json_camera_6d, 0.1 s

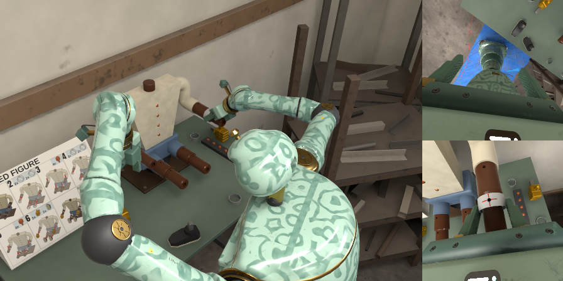R 3 -97 1764, -53 25 81, 69 -42 59, 50. L -212 99 1097, -2 79 61, 41 -55 73, 110. Base. Camera 1268, 2 -79 -61
{"right": {"position": [0.003, -0.097, 1.764], "rotation": [-0.492, -0.869, -0.051, 0.690, -0.425, 0.586], "gripper": 0.050}, "left": {"position": [-0.212, 0.099, 1.097], "rotation": [-0.914, -0.265, 0.308, 0.406, -0.553, 0.728], "gripper": 0.110}, "base": [0.000, 0.000, 0.000]}

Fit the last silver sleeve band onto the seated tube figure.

{"right": {"position": [-0.001, -0.099, 1.768], "rotation": [-0.492, -0.869, -0.052, 0.690, -0.425, 0.586], "gripper": 0.041}, "left": {"position": [-0.212, 0.100, 1.097], "rotation": [-0.914, -0.265, 0.308, 0.405, -0.553, 0.728], "gripper": 0.110}, "base": [0.000, 0.000, 0.000]}
